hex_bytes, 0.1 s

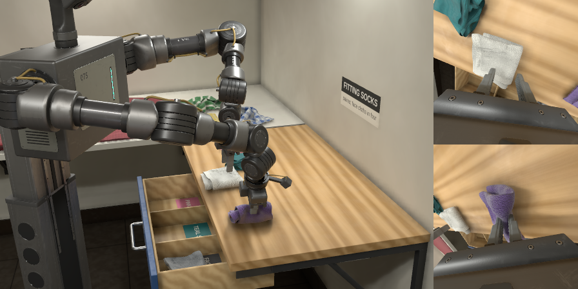R 83 737 1343, -5 90 43, 11 44 -89, 13. L 12 716 1620, -6 97 21, 28 22 -93, 44. Base. Camera 1608, -1 37 93, 100 3 0

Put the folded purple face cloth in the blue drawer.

80178279A800800800F17800800800800800800988800800800
